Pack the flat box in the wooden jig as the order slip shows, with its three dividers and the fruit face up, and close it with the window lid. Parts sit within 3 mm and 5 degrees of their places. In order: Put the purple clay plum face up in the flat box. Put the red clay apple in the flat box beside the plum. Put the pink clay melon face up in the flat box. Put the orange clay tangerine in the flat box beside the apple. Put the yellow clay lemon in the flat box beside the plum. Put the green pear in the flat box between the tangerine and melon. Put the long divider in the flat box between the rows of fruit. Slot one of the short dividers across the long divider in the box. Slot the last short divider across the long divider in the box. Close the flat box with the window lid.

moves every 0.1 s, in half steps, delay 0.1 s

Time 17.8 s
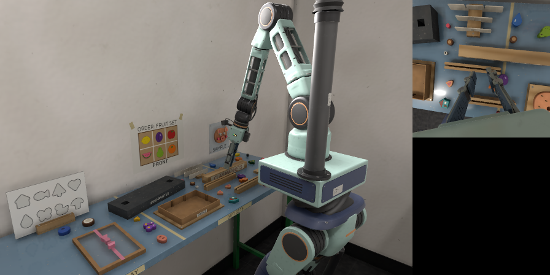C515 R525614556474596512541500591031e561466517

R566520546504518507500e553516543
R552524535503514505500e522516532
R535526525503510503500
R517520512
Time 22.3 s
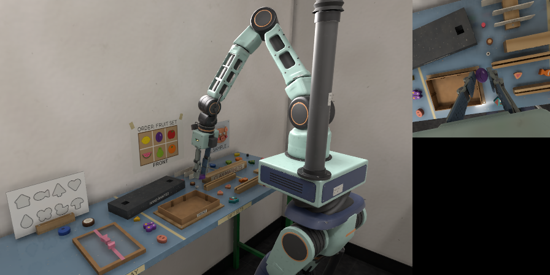C515 R490611520485598513565499576033e553471521

R441524399512506514500e415512428
R450528411512506514500
R464530435509506510500
R481528463504504507500
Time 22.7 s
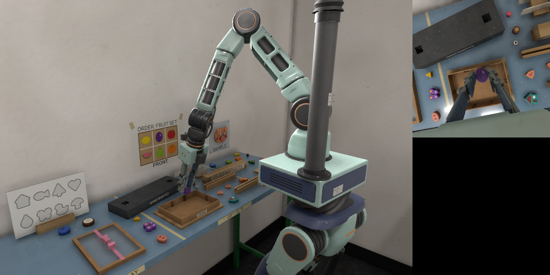C515 R478617499477595523568499573033e534474507

R492518485
R499508494
hold
hold
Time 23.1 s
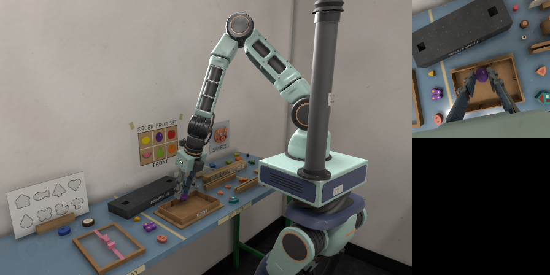C515 R476620496475594524569500572033e528478504

R500498502
hold
hold
hold
R502512500
